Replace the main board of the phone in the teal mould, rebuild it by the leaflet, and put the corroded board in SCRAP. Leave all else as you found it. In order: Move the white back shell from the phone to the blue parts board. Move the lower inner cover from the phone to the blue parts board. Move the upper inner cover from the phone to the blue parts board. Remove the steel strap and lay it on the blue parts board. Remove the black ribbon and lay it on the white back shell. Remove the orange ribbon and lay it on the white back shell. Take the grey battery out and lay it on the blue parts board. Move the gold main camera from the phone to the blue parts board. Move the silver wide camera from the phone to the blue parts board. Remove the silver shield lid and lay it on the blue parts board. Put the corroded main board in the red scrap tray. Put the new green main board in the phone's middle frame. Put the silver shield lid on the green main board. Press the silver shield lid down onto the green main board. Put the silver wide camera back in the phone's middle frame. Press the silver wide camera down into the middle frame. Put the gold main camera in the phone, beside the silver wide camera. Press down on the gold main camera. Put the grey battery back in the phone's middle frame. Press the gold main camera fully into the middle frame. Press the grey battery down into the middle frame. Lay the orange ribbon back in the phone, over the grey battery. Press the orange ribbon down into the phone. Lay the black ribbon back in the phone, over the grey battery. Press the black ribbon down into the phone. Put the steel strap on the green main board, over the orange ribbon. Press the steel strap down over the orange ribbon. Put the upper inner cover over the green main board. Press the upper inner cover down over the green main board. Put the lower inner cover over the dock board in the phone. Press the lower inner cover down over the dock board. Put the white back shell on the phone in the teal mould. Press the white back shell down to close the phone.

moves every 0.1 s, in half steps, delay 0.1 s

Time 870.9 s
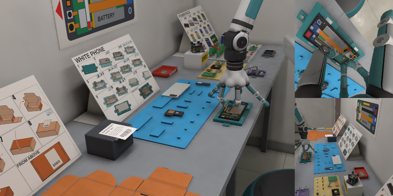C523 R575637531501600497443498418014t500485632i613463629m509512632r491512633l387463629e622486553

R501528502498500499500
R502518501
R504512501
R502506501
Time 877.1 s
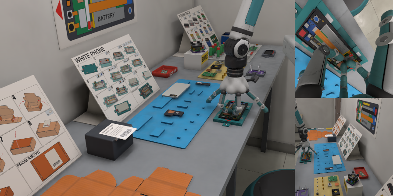C523 R575642531499600498448498415014t500485633i613463629m509512632r491512632l388464629e618489551

R510500493502494499500
R513500491502492499500
R513500491502492501500
R510502495
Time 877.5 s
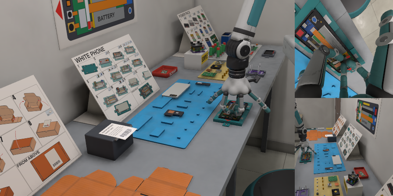C523 R577643529500600499452499412014t500485633i613464629m509512632r491512632l388464629e618489549

R505504497500498500500
R504504501
R503502505
hold
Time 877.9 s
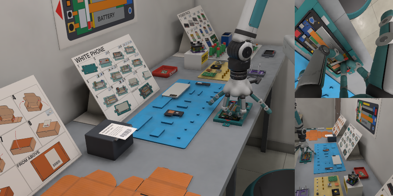C523 R577644528500600500454500411014t500485633i613464629m509512632r491512632l388464629e618490548

R503498505
hold
R503498503
R503498503
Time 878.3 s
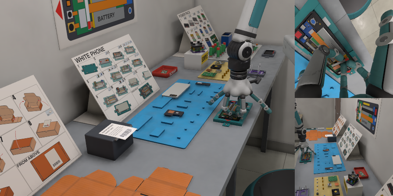C523 R578644529500600500454500411014t500485633i613464629m509512632r491512632l388464629e618490549

R503498503
R503498503
hold
hold
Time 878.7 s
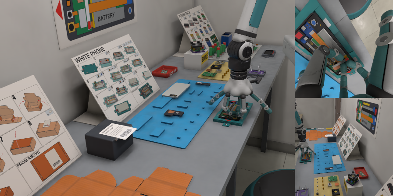C523 R578644529500600500454500411014t500485633i613464629m509512632r491512632l388464629e618489549

hold
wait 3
R500498500
R500496500
R502494501
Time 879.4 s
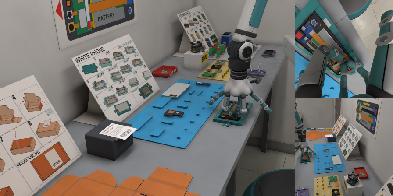C523 R578644529500600500454500411014t500485633i613464629m509512632r491512632l388464629e618489549

R502492501
R497494503
R493496508
R490498512
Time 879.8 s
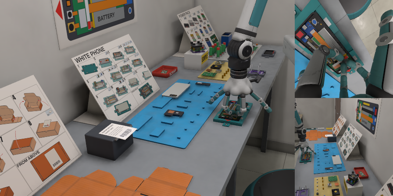C523 R577643529500600500454500411014t500485633i613464629m509512632r491512632l388464629e619489549

R490498512
hold
hold
R502498501
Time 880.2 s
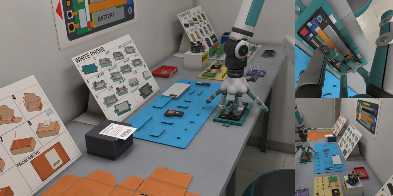C523 R575643531500600499454500411014t500485633i613464629m509512632r491512632l388464629e618489550

hold
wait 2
Rt500503500m498497500r502498500
Rt500505500m497496500r503497500
Rt500505500r503496500
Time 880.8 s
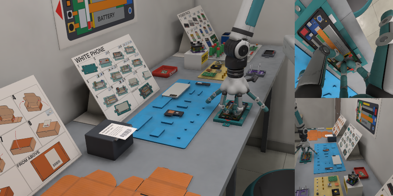C523 R575643531500600500454500411011t500486633i613464629m508511633r492511632l388464629e618489550

Rt500505500m497496500r503496500
Rt500505500m497496500r503496500
Rt500505500m496495500r504496500
R501500502t500501500m497498500r503498500
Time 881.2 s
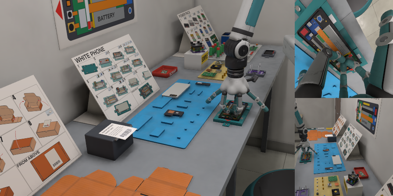C523 R575643531500600500454500411001t500493633i613464629m507507634r493507634l388464629e618489550

R501506502t500506495i498501502m494495494r506495494l502501502
R504508501t500504497i494502505m496497496r504497496l506502505
R503510503t500503498r504498497
R503510503i494502505l506502505
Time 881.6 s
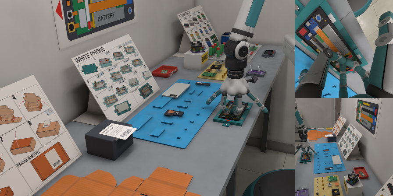C523 R575644531500600499454499411000t500494632i609465632m506505633r493505633l391465632e617490550

R503512503i495501504l504501503
R503514503i496501503l504501503
R505516506t500502499i496501503r504499499l504501503
R505516506
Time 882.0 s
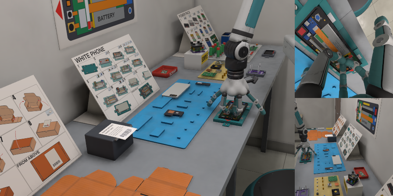C523 R575644531500600499454499411000t500494632i604466636m507505632r494505632l396466636e617490550

Rt500509494m492493494r508494494
Rt500516486i498501502m487487487r512487487l503501502
Rt500520481i494502504m485483482r515484482l505502504
Rt500519481i494502504l507502504
R505508506t500515484i496501502m488487485r512487485l503501502
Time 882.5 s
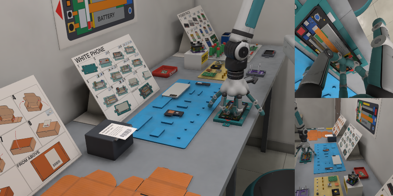C523 R575644531499600499454499411000t500496631i601467639m506505631r494504631l400468639e616490549

R505494506t500500494i506498496m496499494r504499494l495498496
R505474506t500482500i513496491m507514501r493514501l487496491
R501448502502504501500t500477502i514496490m511519502r490519502l488496491
R493442502502518501500t500479505i510497491m510517503r490517503l490497493
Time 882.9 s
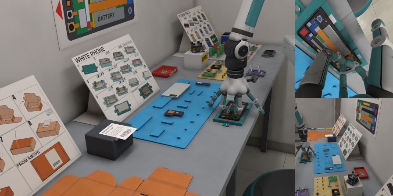C523 R575642531500600500453500411001t500492628i603467638m507506629r493506630l398467638e618489551

R478456504500540500500t500489502l494498495
R465474506498560499500r497504500
R460488507500568500500i504499496m501502500
R458496509500572500500i504499496
